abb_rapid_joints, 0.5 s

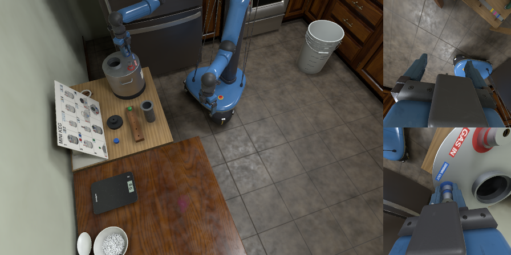R joints -13 61 40 0 -102 -102, 717 -69 228, 0 0 -100, 91 42 0, 28. L joints 30 27 79 0 -106 -30, 526 472 93, 0 0 -100, 0 -100 0, 94. Torso joints 665. Base. Camera 1099 1118 1250, -30 -43 -85, -79 61 -3
T_ROB_R: MoveAbsJ [-13.0,61.2,40.2,-0.1,-101.6,-101.9], vmax, fine, tool0;
T_ROB_R: g_MoveTo 27.8;
T_ROB_L: MoveAbsJ [29.9,27.3,78.9,0.0,-106.2,-29.9], vmax, fine, tool0;
T_ROB_L: g_MoveTo 94.0;
Set_torso [664.8];
Set_base [0.0,0.0,0.0];

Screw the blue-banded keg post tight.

T_ROB_R: MoveAbsJ [-12.9,61.4,39.9,-0.2,-101.9,-45.2], vmax, fine, tool0;
T_ROB_R: g_MoveTo 0.0;
T_ROB_L: MoveAbsJ [30.0,27.2,79.2,0.0,-106.3,-30.0], vmax, fine, tool0;
